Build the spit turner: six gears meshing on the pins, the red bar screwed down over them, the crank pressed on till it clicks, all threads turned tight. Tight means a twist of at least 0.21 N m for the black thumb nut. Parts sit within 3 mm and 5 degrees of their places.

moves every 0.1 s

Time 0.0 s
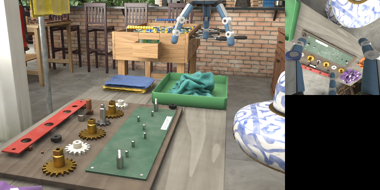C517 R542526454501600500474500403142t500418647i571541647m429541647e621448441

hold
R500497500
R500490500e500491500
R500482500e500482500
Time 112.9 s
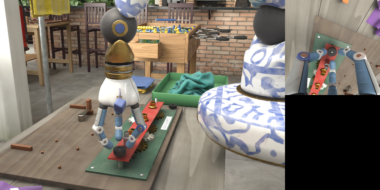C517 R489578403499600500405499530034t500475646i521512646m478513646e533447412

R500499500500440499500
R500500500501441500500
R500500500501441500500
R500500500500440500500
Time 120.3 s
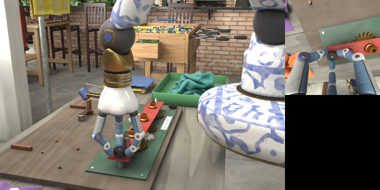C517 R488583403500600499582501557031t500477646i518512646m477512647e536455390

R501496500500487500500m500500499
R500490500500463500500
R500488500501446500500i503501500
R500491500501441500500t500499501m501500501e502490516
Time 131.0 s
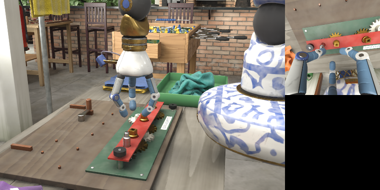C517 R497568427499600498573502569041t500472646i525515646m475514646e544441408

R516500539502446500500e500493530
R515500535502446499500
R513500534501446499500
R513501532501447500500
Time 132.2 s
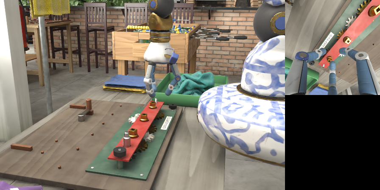C517 R513568470499600499400499502041t500472646i525514646m475514646e549437443

R514504536501446499500
R515505538500447499500
R517508542500447500500e505508530
R519511547501451500500e506511534
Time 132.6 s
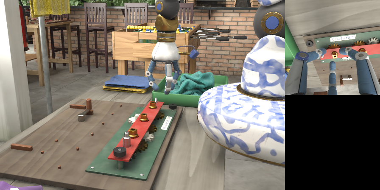C517 R519571486499600498428498430041t500472646i525514646m475514646e551440456

R519516547501460500500e505514537
R518521544501472500500
R514525534501484500500
R509527522501493500500
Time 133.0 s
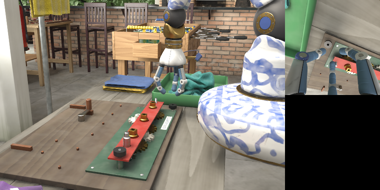C517 R526579505499600499465498406041t500472646i525514646m475514646e552447472

R505523511501498500500
R502516504
R501509501
hold
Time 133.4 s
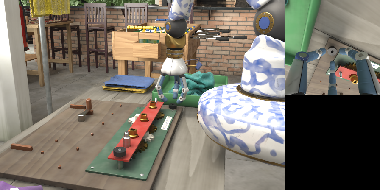C517 R527587508499600499467499406041t500472646i525514646m475514646e550452478

hold
hold
hold
hold
R500503500
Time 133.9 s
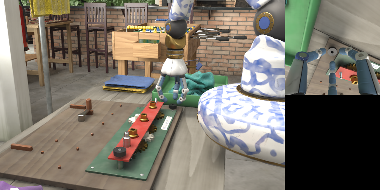C517 R527587508499600499467499406041t500472646i525514646m475514646e550452478

R500507500500499499500
R500510500
R500512499
R500509499501500500500
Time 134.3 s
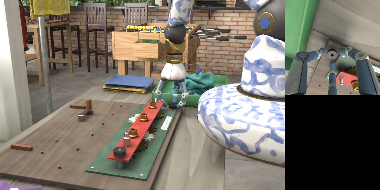C517 R528592508500600499467500405041t500472646i525514646m475514646e548455480

R500506500
hold
hold
hold
hold
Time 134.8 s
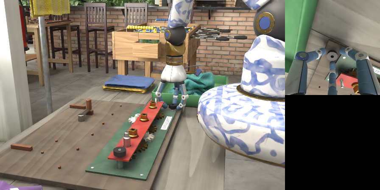C517 R528593508500600500467500405041t500472646i525514646m475514646e547455480

Rt500504500i496498500m503498500
hold
Rt500504500i496498500m503498500
Rt500504500i496498500m503498500
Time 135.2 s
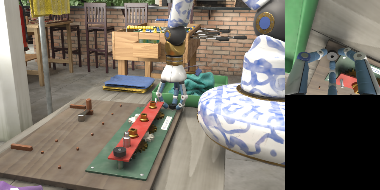C517 R528593508500600500467500405033t500476646i521512646m478512646e547455480

Rt500504500i496498500m503498500
Rt500504500i496498500m503498500
Rt500504500i496497500m503498500
Rt500499500i500499500m504498500
Rt500502499i496497498m503498499
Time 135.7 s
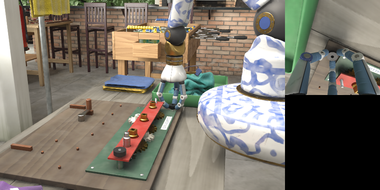C517 R528593508500600500467500405026t500480647i518511647m481511647e547455480

Rt500508496i489494494m510495495
Rt500513495i484492492m514492493
Rt500512495
R500496500i486492493
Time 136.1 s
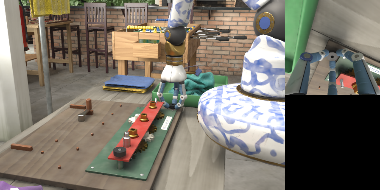C517 R528593508500600500467500405023t500481646i517510646m482510646e547455480

R500489500
R498479498500498500500m513492493
R494468496500495500500
R489466494499484500500
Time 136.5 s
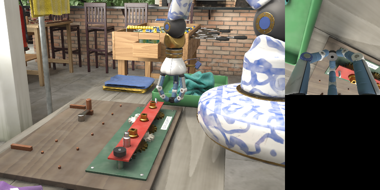C517 R526584507500600501471501404023t500481646i517510646m482510646e550450475

R486475491499470500500
R484485491500458500500t500513494i484490491m516491491
R485491491500451499500
R485495491500448499500
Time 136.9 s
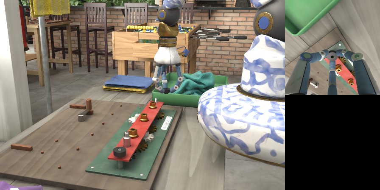C517 R520576503500600500527500404023t500481646i517510646m483510646e554446472

R486498491499450500500m515491492e509503510
R486500490499456500500e513506517
R486501491499464500500e514508519
R488502492500475500500e510509517
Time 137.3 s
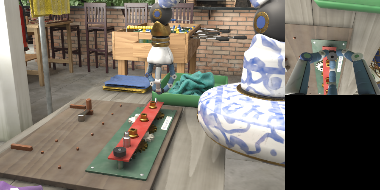C517 R514576499501600500580499440023t500481646i517510646m483510646e559448478

R491504495500487501500e505507512
R495504497e502505507
Re502504505
R500501499
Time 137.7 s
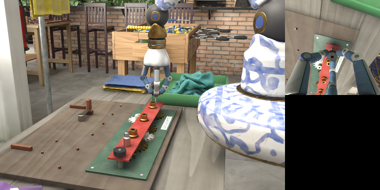C517 R512577497500600500586500449023t500481646i517510646m483510646e560450481

Re503502504
R500500500
hold
hold
R500501500i485490492m514490492
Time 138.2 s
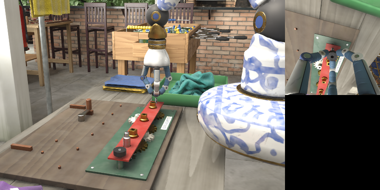C517 R512577497500600500586500449023t500481646i517510646m483510646e561451482

R500502501
R500504502500500501500
R500507502500500502500
R501509501
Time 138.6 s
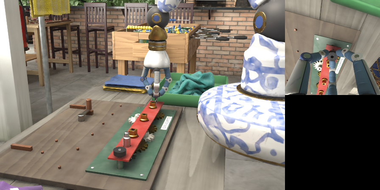C517 R512579498498600500586501449023t500481646i517510646m482510646e561452483

R501509500
R500507500
R500504500
hold
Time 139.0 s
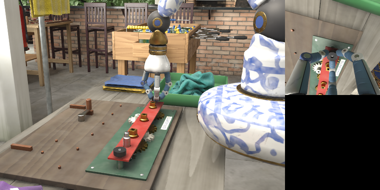C517 R512582498498600500586502449023t500481646i517510646m482510646e559453485

hold
R500500500501523500500
R500500500500547500500
R500500500500557500500
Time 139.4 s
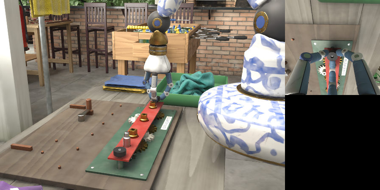C517 R512582498498600501565502424023t500481646i517509646m483510646e557452482

R500500500500557500500
R499500500500557500500
R499500500500558501500
R500500501500558501500
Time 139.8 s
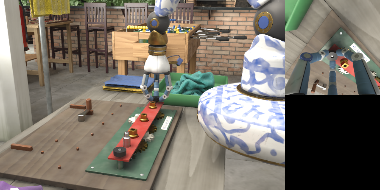C517 R512582498499600502486501401023t500481646i517509646m483510646e550450476

R500500501500558500500
R499500501500557500500m513488492
R499500501500557500500
R500500501500557500500
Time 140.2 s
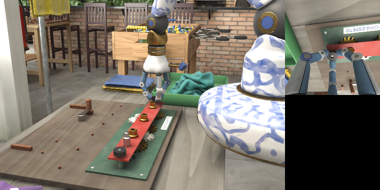C517 R512582498500600501417501445023t500481646i517509646m483510646e544450470

R500500502500558500500
R500499502501558501500
R500499502501557501500
R500500502500557500500
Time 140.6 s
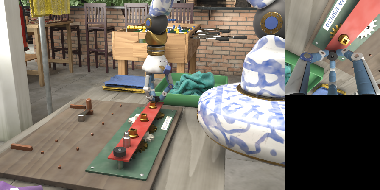C517 R512582498501600501403501526023t500481646i517509646m483510645e539450465

R500500502500557500500
R501499502500557501500i483492491
R501499502501557501500
R501500502500558500500
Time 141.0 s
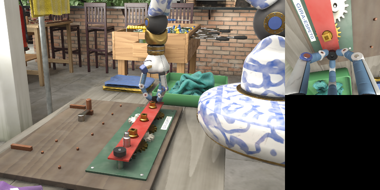C517 R512582498501600499455501589023t500480646i517509646m483509645e533451460

R501499502500558500500
R501499502501558501500
R501499501501557501500i485493492m512490492
R502499501500558501500
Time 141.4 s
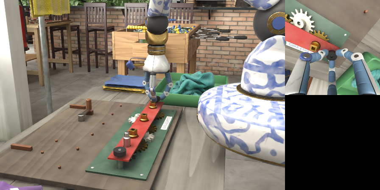C517 R511583498500600499538501593023t500479646i516509646m482508646e528453455

R502499501500557501500
R501499501500557500500
R501499501500557500500t500515493i487491493m514491492
R501499501501557500500
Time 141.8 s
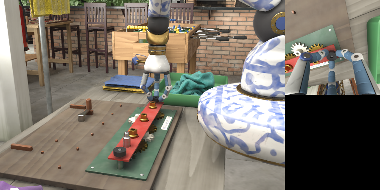C517 R512583498498600499594502534023t500480646i515510646m481508646e523456450

R501499500501558500500
R501499500500558501500
R501499501500557501500
R501499501500557500500
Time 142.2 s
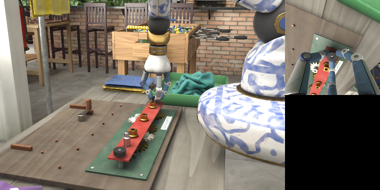C517 R512583498498600500587502452023t500481646i515510646m481509646e518460443

R500499500500554500500i488490492m516490491
R500499501501534500500
R500499501501513500500
R501499501500502500500i486489492
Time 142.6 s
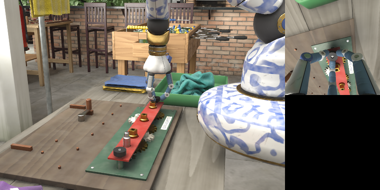C517 R512583498499600502552502414023t500482646i516510646m482510646e514463439

hold
Rt500509496i489491494m512491494
Rt500503498i496497498m504497498
Rt500499500i501500500m499500500
Rt500499500i501501500m499501500
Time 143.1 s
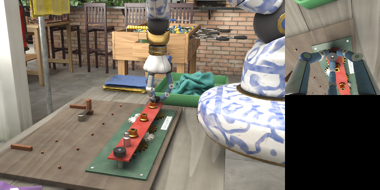C517 R512583498498600502552502414026t500481646i517511646m480512646e514463439

Rt500498500i502500500m499500500
Rt500497500i502501500m499500500
Rt500498500m499500499
hold
R500499500500496500500
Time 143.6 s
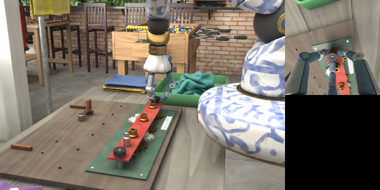C517 R512583498499600501553502415031t500478646i519512647m478513646e514463439

R500493500500476500500e506493501
R500488500500455499500
R501489500499445499500t500498501i501500500m501500501
R500493500499443499500i502500500
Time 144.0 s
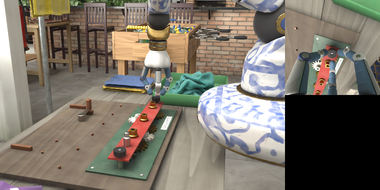C517 R512579498498600500593502464032t500477646i520512647m478513646e519458441

R500497500500443499500
R500498500500442499500t500498500
R500499500500443499500
R500500501500443500500
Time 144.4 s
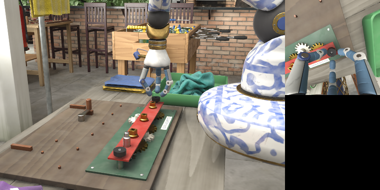C517 R512578498499600500589501546033t500475647i521512647m479512646e525453447

R500500500499443500500m499500500
R500500500499443499500
R500500500500443499500
R499499500500443499500
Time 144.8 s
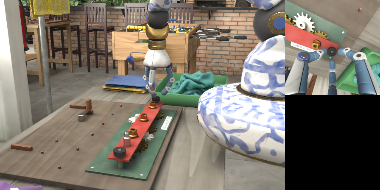C517 R512578498500600499524501597034t500475647i521512647m478512647e531450453

R500499500500443499500
R500500500499443499500
R500500500499443499500
R500500500500443500500
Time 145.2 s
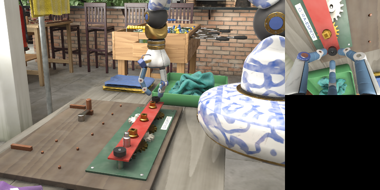C517 R512578498502600500444501583034t500475647i521512647m478512647e536449458

R500500499500442500500
R500500499499443499500
R500500500500443499500
R500500500500443499500
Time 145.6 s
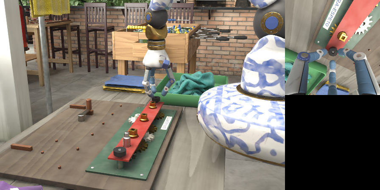C517 R512578498501600501401501512034t500475647i521512647m478512647e541447463

R500499500500443499500e510499509
R500500500499443500500
R500500499499443500500
R500500499500443499500
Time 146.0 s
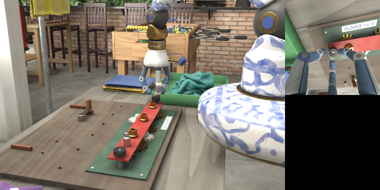C517 R512578498500600501425501434034t500475647i521512647m478512647e546447468

R500500499501443499500
R500500500500443500500
R501500500499443500500
R501501500500443499500
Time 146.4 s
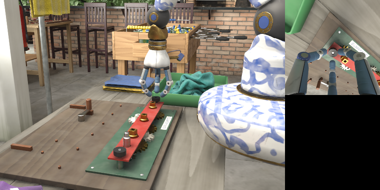C517 R512578498499600502500502400034t500475647i521512647m478512647e552448474

R500504499500443499500
R500508500500443500500
R500510500500443500500e509510517
R500510500500447500500e510511518
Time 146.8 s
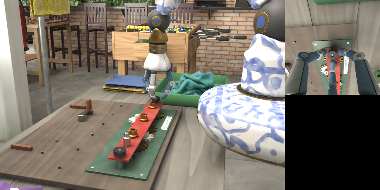C517 R512581498499600501574502433034t500475647i521512647m478512647e557451481

R500506499500466500500e510509514
R500502500e507505508
hold
hold
hold
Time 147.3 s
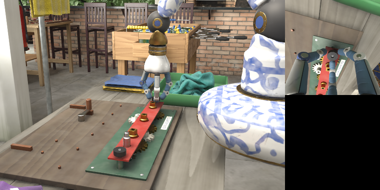C517 R512582498498600501586502449034t500475647i521512647m478512647e559454485

Rt500503500i498499500m502499500
Rt500505500i496497500m504498500
Rm504498500
Rt500505500i496497500m504498500
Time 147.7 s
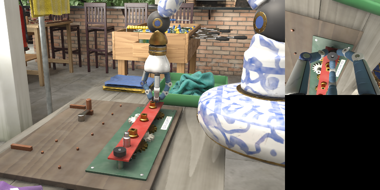C517 R512582498498600501586502449026t500479647i518510647m481511647e559454485

Rt500501500i495498500m501500500
Rt500503499i495498498m505497498
Rt500509496i489494494m512493494
Rt500510495i488493493m513492493
R500500500500504500500
R500500500500523500500
R500500500500544500500
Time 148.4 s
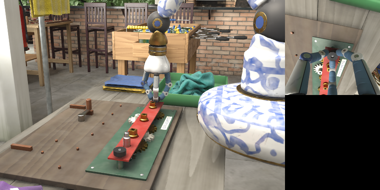C517 R512582498498600501579502438024t500480646i517509646m482510646e558453484

R500500500500556500500t500510496i487493493m513493494
R500499500500558501500t500511495i485492492m514492493
R500499500500558501500t500512495i483491491m516491492
R500499501500557500500t500513494m516490491
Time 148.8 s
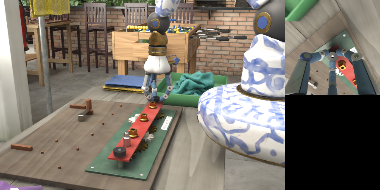C517 R512583498499600502507502400023t500481646i517509646m483510646e552451478

R500499500500557500500
R500499500500557500500i482491490
R500499501500557501500
R499499501500558501500
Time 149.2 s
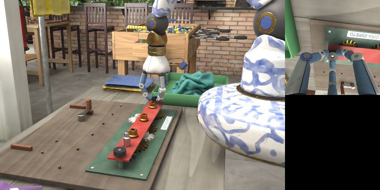C517 R512583498500600502430501428023t500481646i517509646m483510646e546450472

R500499501500558501500
R500499501500557500500
R500499501500557500500
R499499501500557501500
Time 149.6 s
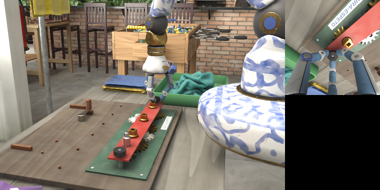C517 R512583498501600501400501505023t500481646i517509646m483510646e540450467

R500499501500557501500
R500499501500557501500
R500499501500558500500
R500499501500557500500
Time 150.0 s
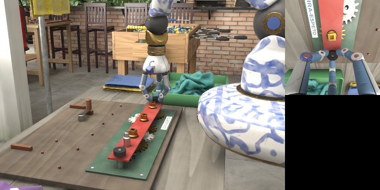C517 R512583498501600499437501578023t500480646i517509646m483509646e535451462

R500499501500558500500
R500499501501558501500
R500499501501557501500m515492492
R500498501500557501500
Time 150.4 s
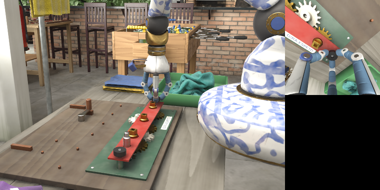C517 R512583498500600499518501598023t500480646i517509646m483509646e530452457

R500498501500557500500
R500499501500557500500
R500499500501557501500
R501498501501557501500
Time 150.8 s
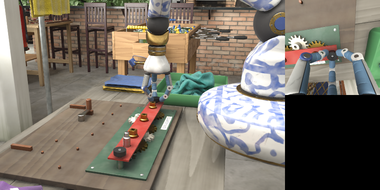C517 R512583498499600499585502552023t500480646i517509646m482509646e525455451

R500498501500558500500
R500498501500558500500
R500498500500557501500
R501498500500557501500i484490490m517491491e485511482
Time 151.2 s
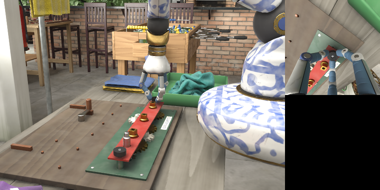C517 R511583498498600500596502471023t500481646i516510646m482510646e519459445

R501498500500557500500
R500498500500554500500
R500498500501534500500
R501498500501513500500
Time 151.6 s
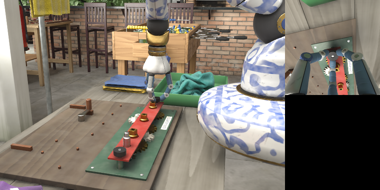C517 R511583498498600501554502416023t500481646i517509646m483511646e514463439

R501498500500502500500
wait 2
Rt500509496i486493493m512493494
Rt500503499i495497498m504498498
Rt500499500i501500500m500501500
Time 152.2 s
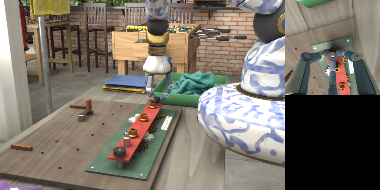C517 R511583498498600501552502415024t500481646i517510646m482511646e514463439

Rt500499500i501501500m499501500
Rt500498500i501501500m499501500
R500499500t500498500i502501500m499501500
Rm499501499
hold
